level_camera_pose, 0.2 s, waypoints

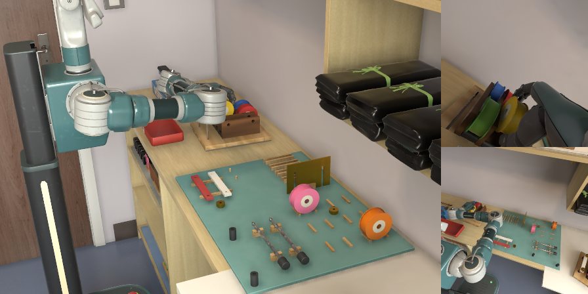R -29 725 1869, 46 88 12, 85 -47 24, 71, tips 15 4 125, 24 90 125, 6 91 125, -10 43 56, -22 42 51. Base. Camera 833, -2 43 90, 100 4 0
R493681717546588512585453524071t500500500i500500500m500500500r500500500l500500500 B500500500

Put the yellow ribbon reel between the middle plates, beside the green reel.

R493683717546588512585453524056t500511500i499494501m500495500l501499501
